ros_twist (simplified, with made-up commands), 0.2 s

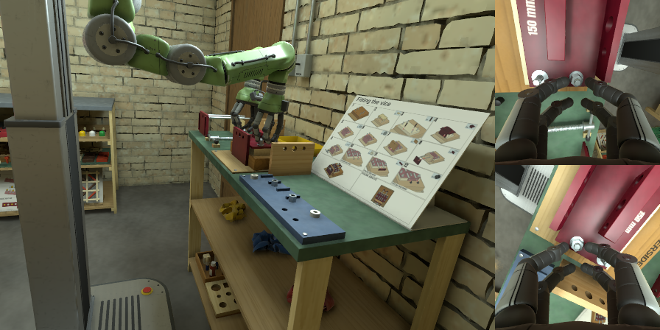R 513 -99 955, -5 10 -99, 83 55 2, 23, tips 19 -20 147, 18 19 145, -18 12 144, -18 -11 144. L 502 95 956, -17 -4 -99, -98 -5 17, 22, tips 19 18 146, 18 -20 147, -18 -14 145, -18 14 145. Base. Camera 92 -975 1153, 37 88 -29, 93 -36 8

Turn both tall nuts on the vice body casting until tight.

right_twist: {linear: {x: 0.018, y: 0.027, z: -0.010}, angular: {x: 0.19, y: -0.58, z: 2.05}}
right_gripper: {position: 0.022}
right_thumb: {thumb_x: 0.000, thumb_y: 0.005, thumb_z: 0.000}
right_index: {index_x: 0.000, index_y: 0.000, index_z: 0.000}
right_middle: {middle_x: 0.000, middle_y: 0.017, middle_z: 0.006}
right_ring: {ring_x: 0.000, ring_y: -0.014, ring_z: 0.005}
left_twist: {linear: {x: -0.036, y: -0.016, z: -0.011}, angular: {x: 0.31, y: 0.20, z: 2.06}}
left_gripper: {position: 0.022}
left_thumb: {thumb_x: 0.000, thumb_y: 0.000, thumb_z: 0.000}
left_index: {index_x: 0.000, index_y: 0.008, index_z: 0.000}
left_middle: {middle_x: 0.000, middle_y: -0.007, middle_z: 0.001}
left_ring: {ring_x: 0.000, ring_y: 0.008, ring_z: 0.001}
cmd_vel: {linear: {x: 0.000, y: 0.000}, angular: {z: 0.00}}
